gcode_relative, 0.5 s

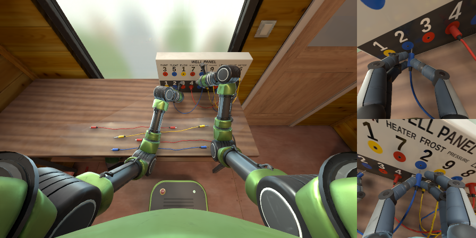R 705 -144 179, 84 0 -55, 25 -89 38, 10, tips 0 -8 145, 12 24 147, -12 13 148. L 700 10 71, 84 1 -55, -25 -89 -38, 3, tips 0 -4 141, 12 -25 147, -12 -23 150. Base. Head 0 56. Camera 106 -1 638, 55 0 -83, 0 -100 0

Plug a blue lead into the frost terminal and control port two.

T1 G91 G1 X0.1 Y1.4 Z-0.6 A0.0 B0.0 C0.0 S0.0
T2 G91 G1 X0.7 Y1.0 Z-1.4 A0.0 B0.0 C0.0 S0.0
